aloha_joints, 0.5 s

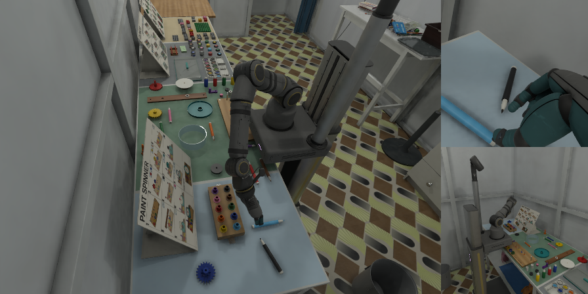R joints -15 52 43 97 12 27 -58, 282 422 75, -27 -1 -96, -5 100 0, 15, tips 13 20 104, 13 59 105, 5 37 62. Torso joints 573. Base. Camera 525 754 858, -17 -65 -74, -98 20 5
[-0.255, 0.907, 0.743, 1.685, 0.215, 0.470, -1.017, 0.19, 0.013, 0.020, 0.104, 0.013, 0.059, 0.105, 0.005, 0.037, 0.062, 0.573, 0.000, 0.000, 0.000]

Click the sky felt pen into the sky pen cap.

[-0.272, 0.933, 0.729, 1.700, 0.223, 0.412, -0.999, 0.20, 0.013, 0.019, 0.104, 0.013, 0.060, 0.105, 0.005, 0.036, 0.063, 0.573, 0.000, 0.000, 0.000]
